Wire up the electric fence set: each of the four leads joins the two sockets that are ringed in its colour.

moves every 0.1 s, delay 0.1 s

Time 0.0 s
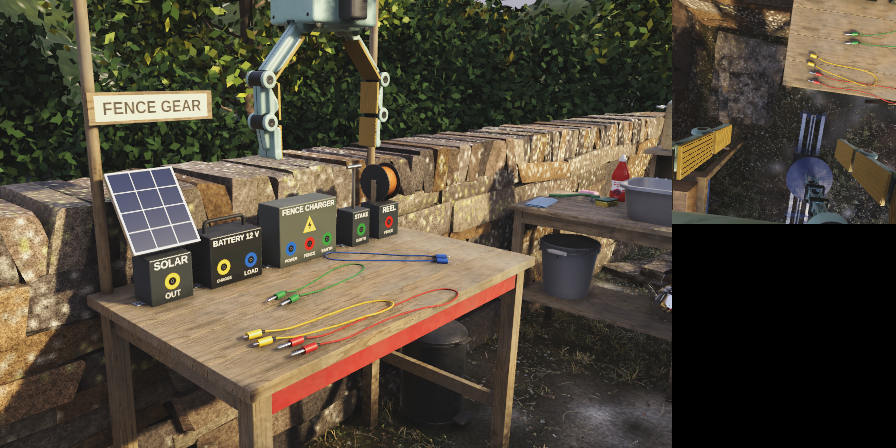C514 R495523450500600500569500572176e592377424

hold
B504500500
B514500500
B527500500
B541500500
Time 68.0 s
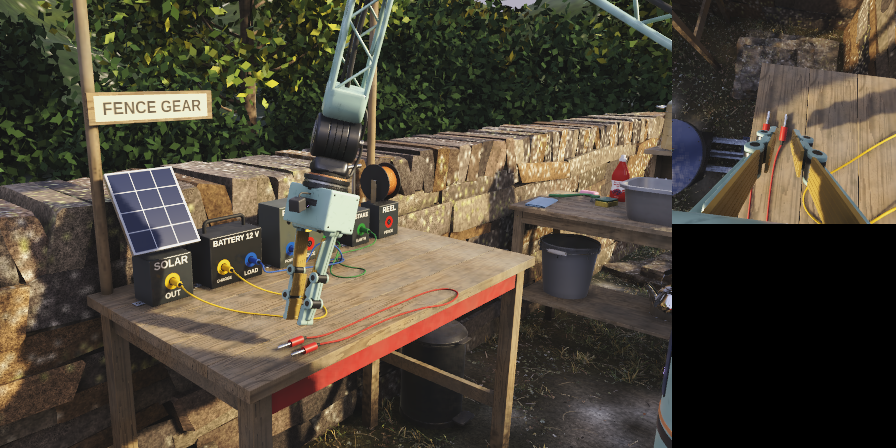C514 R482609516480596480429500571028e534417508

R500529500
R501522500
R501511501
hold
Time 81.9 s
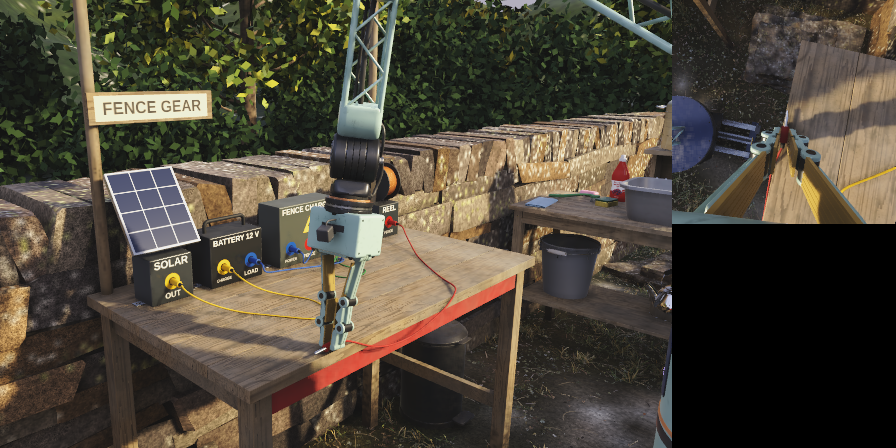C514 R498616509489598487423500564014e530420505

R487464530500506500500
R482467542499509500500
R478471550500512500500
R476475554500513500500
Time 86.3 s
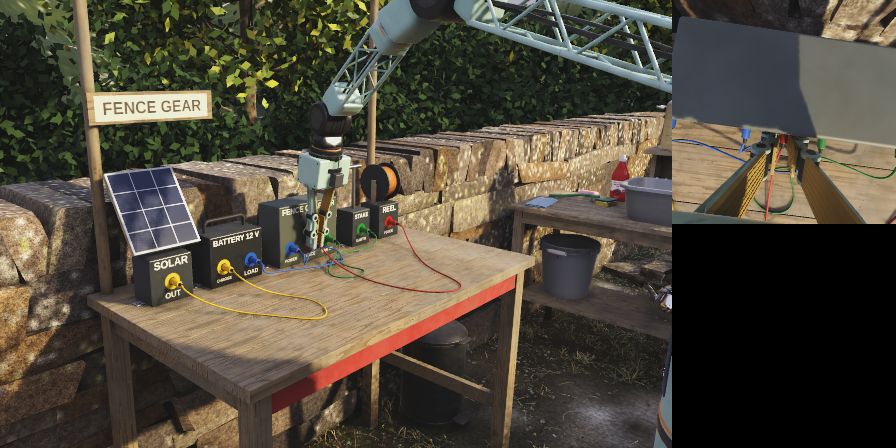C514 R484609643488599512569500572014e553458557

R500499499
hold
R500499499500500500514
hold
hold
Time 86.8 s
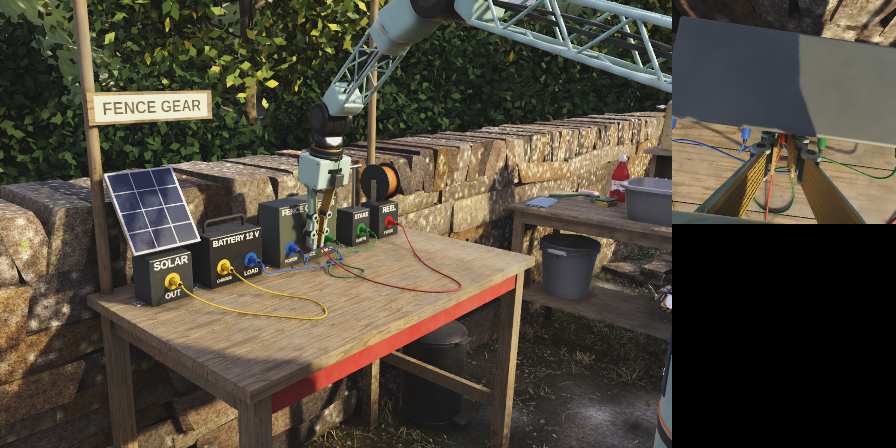C514 R484609643488599512569500572014e553457557

hold
R501499499
R505489496
R510477491500500500523
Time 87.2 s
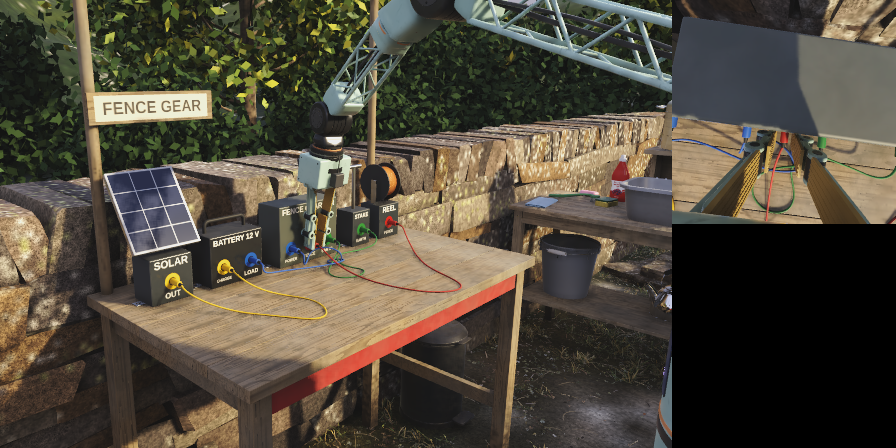C514 R484608643487599512569500572028e553457556

R518464484
R525458477500500500540
R532457471499500500540
R536459467499500499540
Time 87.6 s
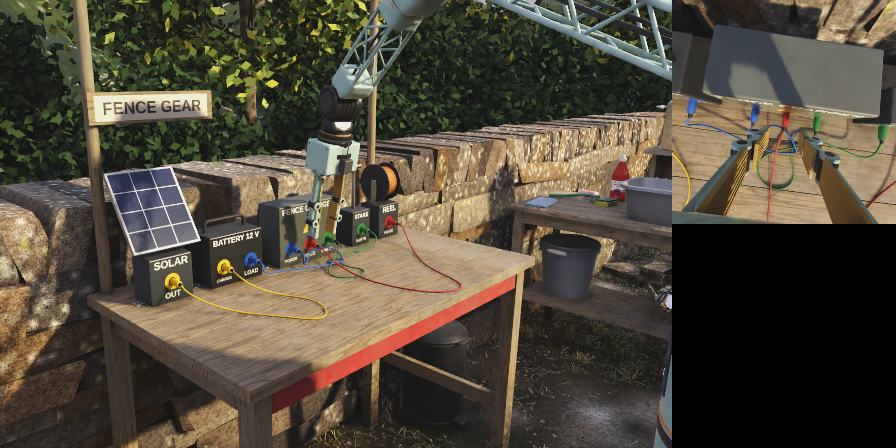C514 R491596637486598513569500572062e558440552

R536464467498500498540
R533468469498500498540
R526475476497500498540
R518484484497500498540
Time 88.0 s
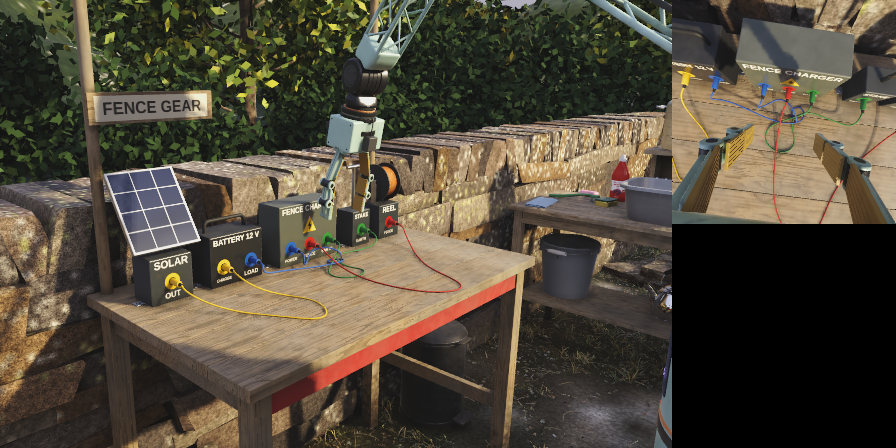C514 R505581623486598514569499572119e567417542

R509492492497500498540
R504498497498500498528
hold
hold
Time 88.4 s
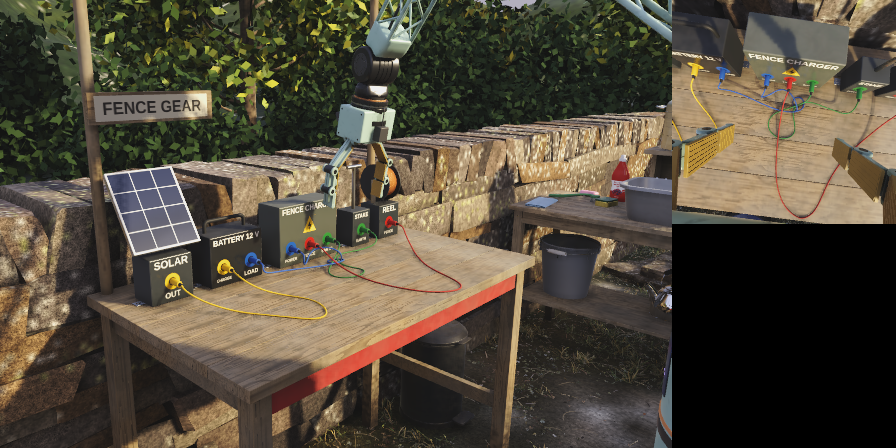C514 R510576619487598513569500572175e571411539

hold
hold
hold
hold
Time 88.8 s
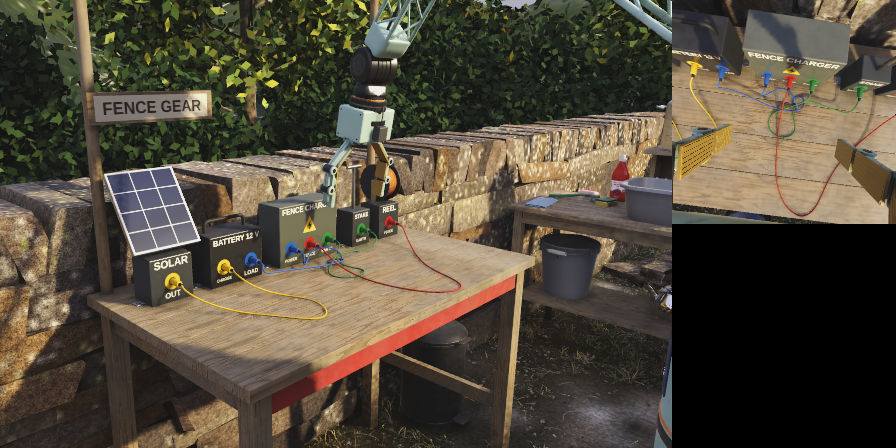C514 R510576619488599512569500572176e570411540

hold
hold
hold
hold
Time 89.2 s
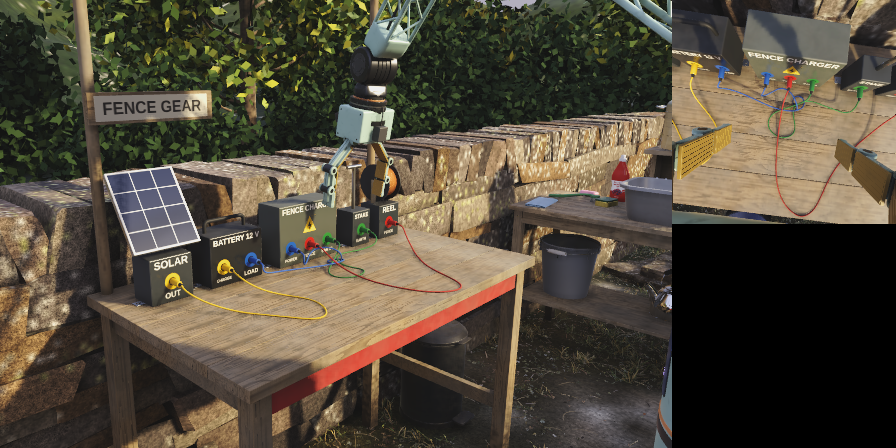C514 R510576619488599512569500572176e570411540

hold
hold
hold
hold
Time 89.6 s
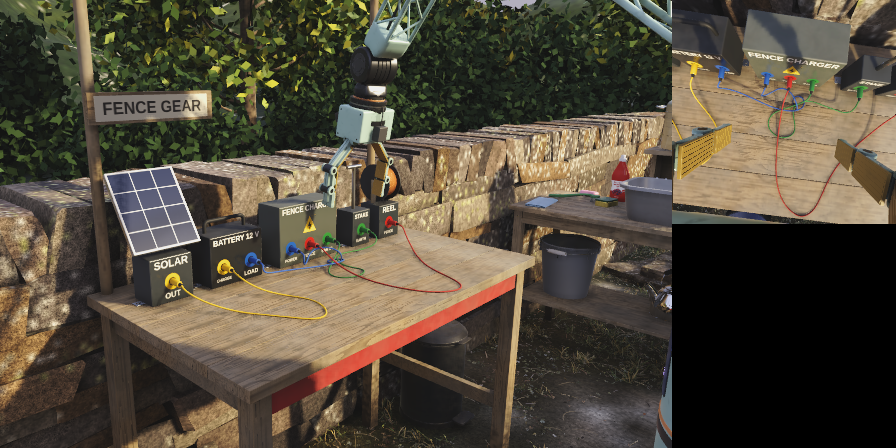C514 R510576619488599512569500572176e570411540

done
